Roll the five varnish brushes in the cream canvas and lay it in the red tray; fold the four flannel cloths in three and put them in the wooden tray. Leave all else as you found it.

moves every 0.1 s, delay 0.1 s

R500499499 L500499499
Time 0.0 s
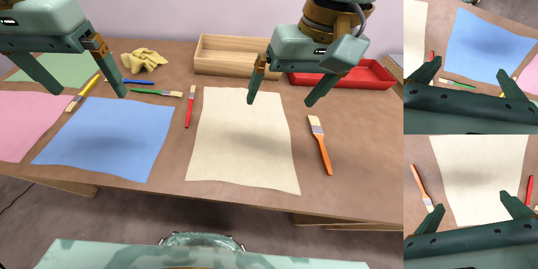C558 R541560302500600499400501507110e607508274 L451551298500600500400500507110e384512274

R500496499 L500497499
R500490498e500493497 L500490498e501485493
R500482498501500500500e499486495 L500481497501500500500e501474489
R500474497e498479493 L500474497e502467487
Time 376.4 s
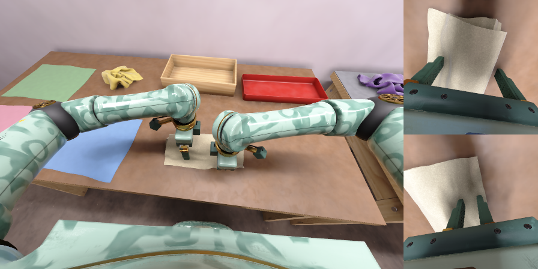C558 R518624297500600509494509401029e590562293 L489623311501600500506500600102e417572299

hold
R500502502
hold
hold
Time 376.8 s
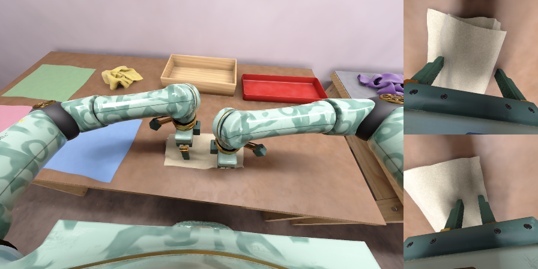C558 R518624298500600508494508401029e590562293 L489623311501600500506500600102e417572299

hold
L500502501500498500497
L500505501500496501500
L500504501500497500497
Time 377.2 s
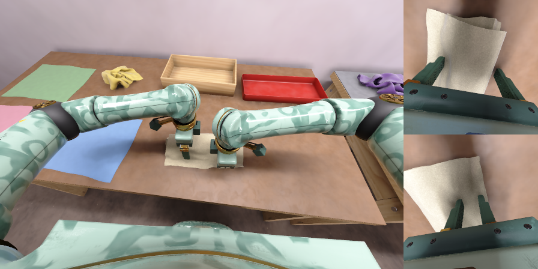C558 R518624298500600508494508401029e590562293 L489623312500600500504500600099e417572299

L500501500500499500500
L500500500500500500497
L500500500
L500500500500500500497
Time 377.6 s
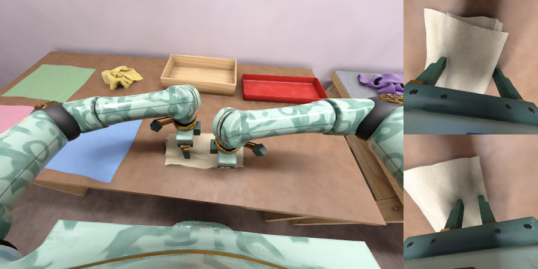C558 R518624298500600508494508401029e590562293 L489624312500600500503500600093e418573299

hold
hold
L500500500500500500497
hold
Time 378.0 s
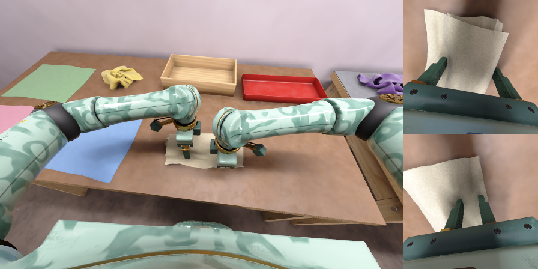C558 R518624298500600508494508401029e590562293 L489624312500600500503500600088e417573299

L500500500500500500497
hold
L500499500500500500497
hold
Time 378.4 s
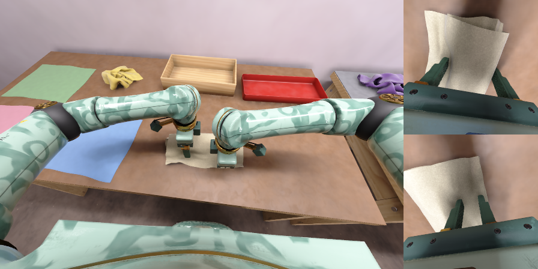C558 R518624298500600508494508401029e590562293 L489624312500600499503501600082e418573299

L500500500500500500497
hold
L500500500500500500497
hold
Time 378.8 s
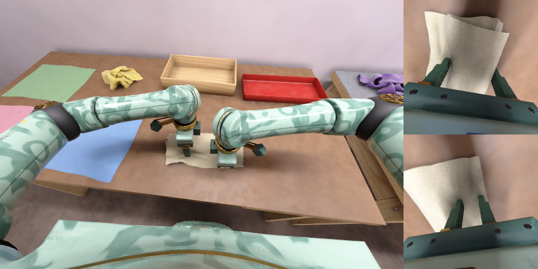C558 R518624298500600508494508401029e590562293 L489624312500600499503501600076e418573299

L500500500500500500497
hold
L500500500500500500497
hold
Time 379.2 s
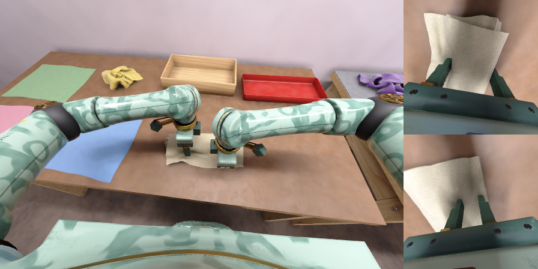C558 R518624298500600508494508401029e590562293 L489624312500600499502501600070e418573299

L500499500501500500497
hold
L500500500500500500497
hold
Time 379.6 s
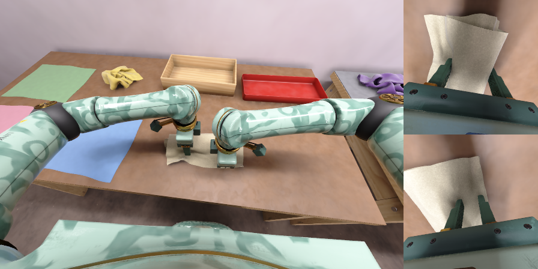C558 R518624298500600508494508401029e590562293 L489624312500600500503500600065e417573299

L500500500500500500497
hold
L500500500500500500497
hold
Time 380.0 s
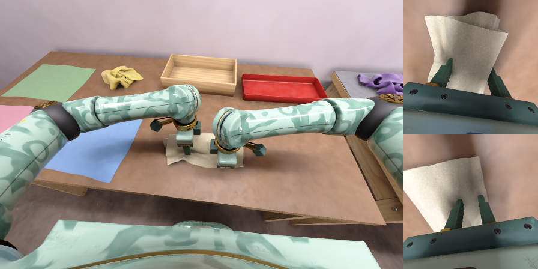C558 R518624298500600508494508401029e590562293 L489624312500600500502500600064e417572299

hold
R500492498
R500483497500500500503
R500478499
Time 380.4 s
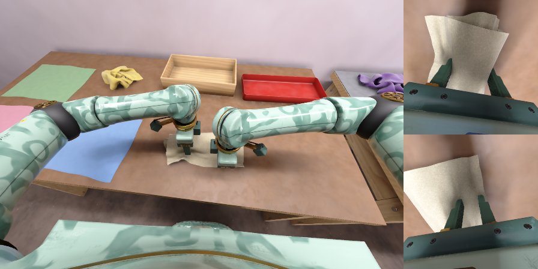C558 R518621297500600508494508401032e590560294 L489624312500600499502501600064e417572299

R500479503500500500535e500487503
R501480511498499500500e501489502
R502483520496498500529e500489502
R502493526496498500500e500497501
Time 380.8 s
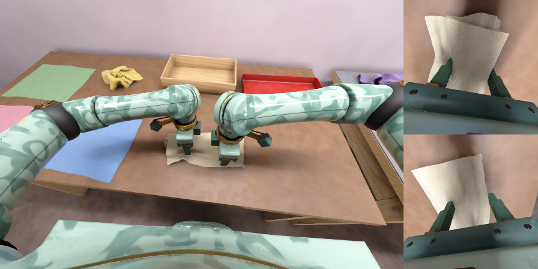C558 R518613301500600506495506400092e590554295 L489623312500600499502501600064e417572299

R502505528496498500500e497507500
R502517524496498500500e496515498
R501523518497499500500e495518497
R501524510
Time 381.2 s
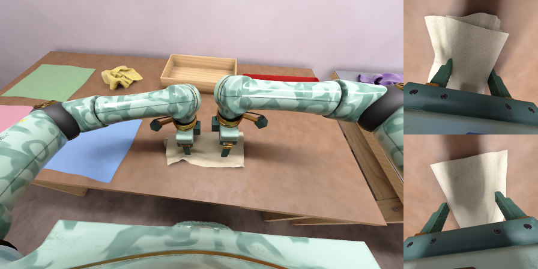C558 R519618312500600500498500400092e589559294 L489624312500600499502501600064e417572299

R500520504
R500512501
hold
hold
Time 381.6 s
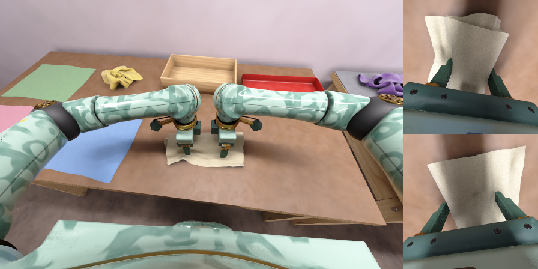C558 R519624313500600500498500400092e588563293 L489624312500600499502501600064e417572299

R500500499
hold
hold
hold
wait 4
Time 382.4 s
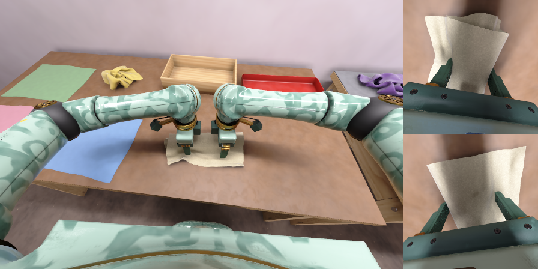C558 R519624313500600500498500400092e588563293 L489624312500600499502501600064e417572299

hold
hold
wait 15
R500499499499499500497
R500498498498499500500
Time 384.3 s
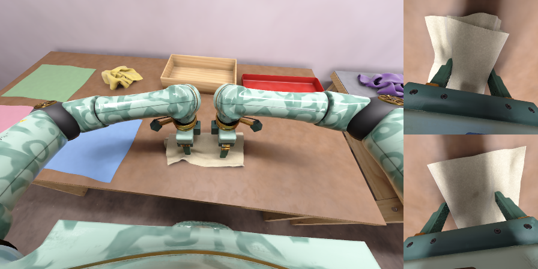C558 R519624313500600500498500400090e588563293 L489623312500600499502501600064e417572299

R500498498498500500497
hold
R500500500500500500497
hold
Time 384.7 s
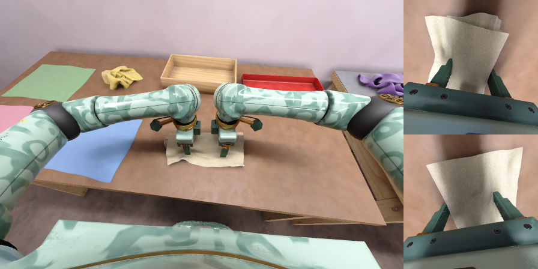C558 R519623312500600498498498400083e588563293 L489623312500600499502501600064e417572299

R500500500500500500497
hold
R500499500500500500497 L499501500500500500497
hold
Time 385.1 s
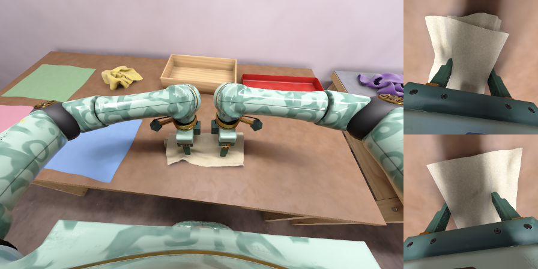C558 R519624312500600498498498400077e588563293 L489623312500600499502501600064e417572299

R500499499501500500497
R500500499 L500501499
R500500500500500500497
hold
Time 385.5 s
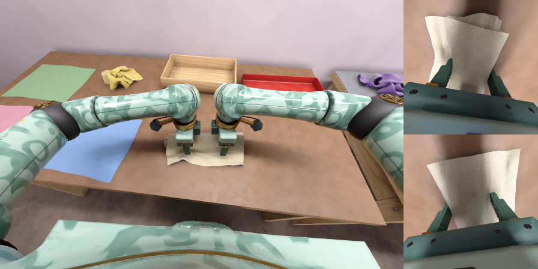C558 R519623312500600499498498400071e589563293 L489623312500600499502501600064e417572299

R499500500500500500497
hold
R500500499500500500497
hold
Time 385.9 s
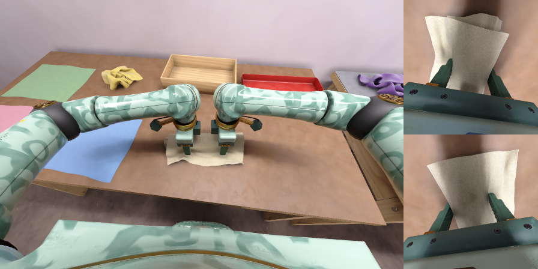C558 R519624312500600498498498400065e588563293 L489623312500600499503501600063e417572299

R500499499500500500497
hold
R500500500500500500497 L500501500501500500497
R500500500
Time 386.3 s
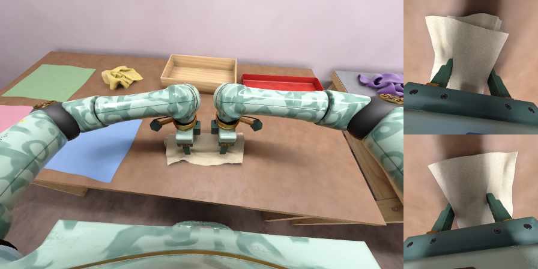C558 R519623312500600498498498400060e588563293 L489623312500600500503500600062e417572299

R500500500500500500497 L500501500500500500497
hold
R500500499500500500497
hold
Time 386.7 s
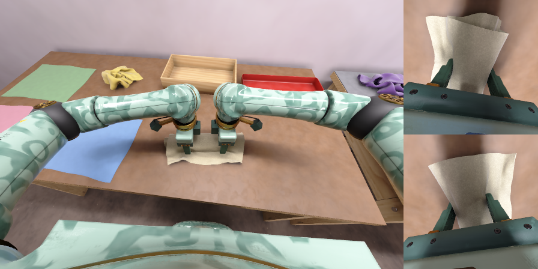C558 R519623312500600498498498400057e588563293 L489623312501600499503501600062e417572299

R500500500500500500497
R500500500
R500500500500500500497
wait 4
R500499500 L500500499
R500497500 L500498499
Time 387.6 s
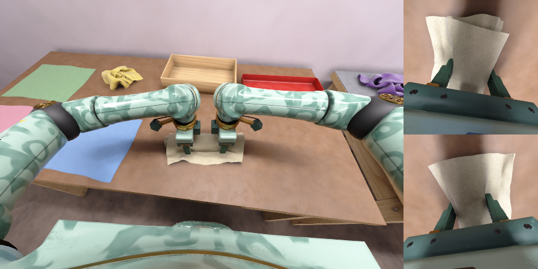C558 R519623312500600498498498400056e588563293 L489623312501600499503501600062e417572299

R500496500 L500497499
R500494500 L500496499500500500497
R500494499 L500495500
R499493499 L500494500
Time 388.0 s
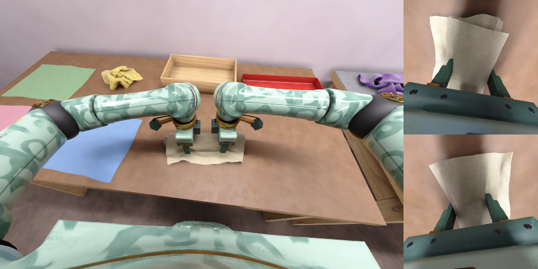C558 R519622312500600498499498400056e589561294 L489622312501600499503501600062e417571299

R499493499500500500497 L500494500
R499493500 L500494499501500500497
R500495500500501500497 L500496500
R500497499500501500497 L500498500500500500497
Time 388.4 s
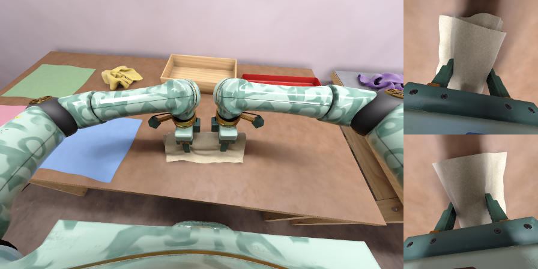C558 R519619312500600498499498400054e588560294 L489619312500600500503500600061e417569300

hold
L500500499500500500497
R500500500500500501497
hold
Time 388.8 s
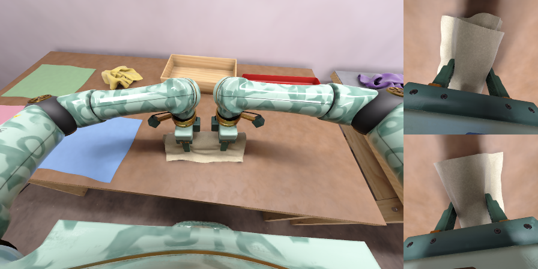C558 R519619312500600498498498400054e589560294 L489619312500600499503501600059e417569300

R500499500 L500500499500500500497
hold
hold
hold
hold
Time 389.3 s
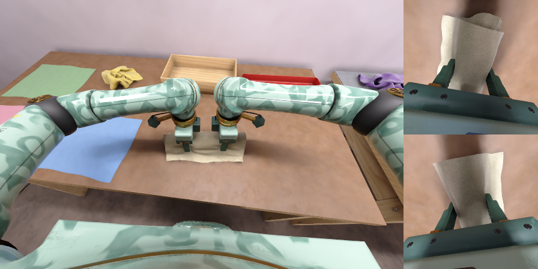C558 R519619312500600498499498400054e589560294 L489619312500600499502501600059e417569300

hold
hold
hold
hold
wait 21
